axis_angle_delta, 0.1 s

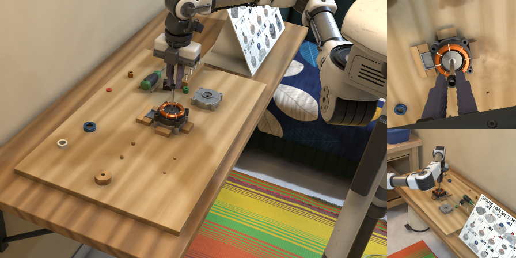R 674 66 155, 1 0 -100, -96 -26 0, 13. Base. Camera -33 1008 898, 44 -66 -60, -79 -61 9

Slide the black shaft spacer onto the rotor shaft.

position: 0.0 0.0 -0.4; gripper: 0.0
base: 0.0 0.0 0.0
